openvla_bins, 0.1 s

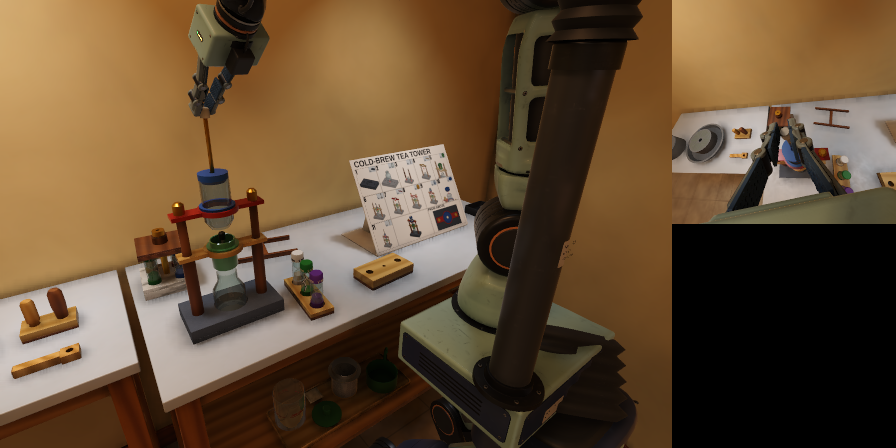R -240 -220 673, -52 41 75, 70 -29 65, 17. Base. Camera 1278, -1 -92 -40

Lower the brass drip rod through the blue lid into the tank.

127 136 132 128 129 127 0 128 128 128
